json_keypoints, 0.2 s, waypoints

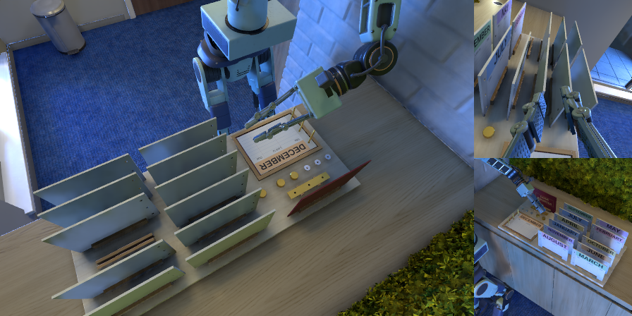R 452 -221 212, -14 -86 -48, -84 -15 52, 26. Base. Camera 723 -443 687, -41 26 -87, 49 87 3
{"arm": {"points": [469.2, -117.0, 270.5, 471.4, -217.1, 200.5, 432.8, -224.1, 224.3]}, "base": [0.0, 0.0, 0.000]}

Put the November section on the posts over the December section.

{"arm": {"points": [453.6, -140.1, 296.3, 461.1, -240.3, 226.7, 419.0, -245.2, 244.4]}, "base": [0.0, 0.1, 0.000]}
